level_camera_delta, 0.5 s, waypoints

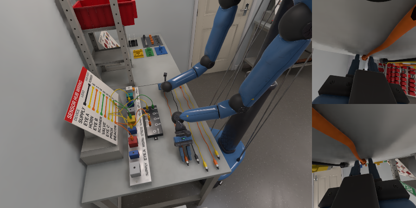R -1 796 1005, -14 57 81, -99 0 -17, 27. L 110 796 360, 14 57 -81, 99 0 17, 28. Base. Camera 814, -5 71 70, 100 7 0

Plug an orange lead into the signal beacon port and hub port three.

R499499499500500500473 L500501500501500500472 B500500500
